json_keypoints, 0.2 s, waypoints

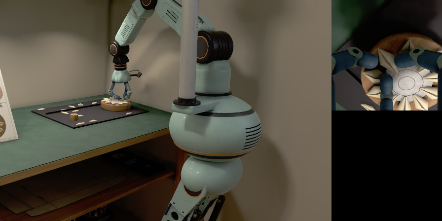R 561 -143 49, -4 -14 -99, -37 92 -11, 25, tips 0 -21 133, 18 9 133, -18 10 132. Base. Camera -804 1252 518, 60 -76 -25, -77 -63 9
{"arm": {"points": [566.2, -126.7, 167.5, 569.3, -163.8, 51.2, 552.9, -122.3, 46.2], "thumb": [0.0, -21.0, 132.7], "index": [18.0, 8.8, 132.9], "middle": [-17.8, 9.9, 131.5]}, "base": [0.0, 0.0, 0.000]}

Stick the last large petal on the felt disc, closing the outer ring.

{"arm": {"points": [564.5, -127.2, 173.4, 571.3, -165.4, 57.3, 548.8, -122.6, 52.1], "thumb": [0.0, -22.7, 132.7], "index": [20.0, 10.8, 132.9], "middle": [-19.9, 10.5, 132.3]}, "base": [0.5, 0.0, 0.000]}
